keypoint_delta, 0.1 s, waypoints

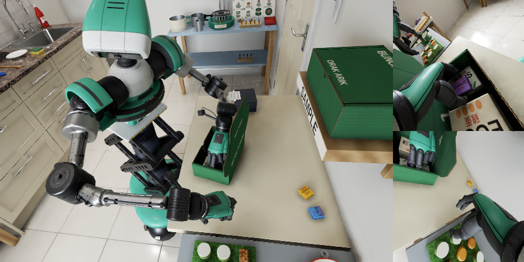R -14 655 314, -1 100 0, 87 1 50, 62, tips 15 8 125, 23 85 125, 6 85 125, -10 40 66, -21 39 59. L -1 731 587, 1 100 1, 41 -1 91, 54, tips 15 -12 125, 24 -81 126, 7 -81 125, -10 -39 65, -22 -39 59. Base. Camera 784, -8 69 72, 99 11 0

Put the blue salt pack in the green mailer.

R500500500496500498504500502t500499500i500500501m500500500r500500500l500500499 L501454504503500503499500495t500500500i500500500m500499500r500499501l500500500 B500500500
